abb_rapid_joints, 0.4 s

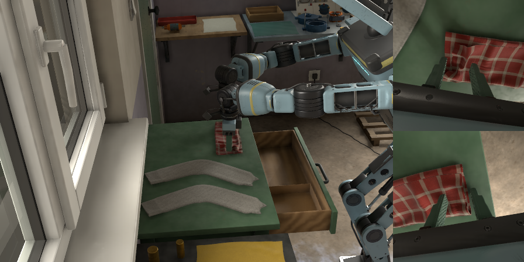R joints 101 26 -72 66 73 -89 43, 632 -197 122, 1 5 -100, -10 -99 -5, 42. L joints 115 -3 -100 41 94 -78 37, 643 9 135, 2 -3 -100, -12 -99 3, 42. Torso joints 371. Base. Camera 765 1548 1058, 0 -87 -49, -100 3 -6
T_ROB_R: MoveAbsJ [100.6,25.7,-72.5,65.9,72.6,-89.0,43.0], vmax, fine, tool0;
T_ROB_R: g_MoveTo 42.4;
T_ROB_L: MoveAbsJ [114.7,-2.9,-99.6,41.1,94.2,-77.8,37.4], vmax, fine, tool0;
T_ROB_L: g_MoveTo 42.2;
Set_torso [371.1];
Set_base [0.0,0.0,0.0];

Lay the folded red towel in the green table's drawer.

T_ROB_R: MoveAbsJ [100.1,25.5,-72.5,65.1,72.3,-88.3,42.5], vmax, fine, tool0;
T_ROB_L: MoveAbsJ [115.1,0.3,-97.7,43.3,95.8,-78.7,39.4], vmax, fine, tool0;
Set_base [-0.2,0.1,0.0];
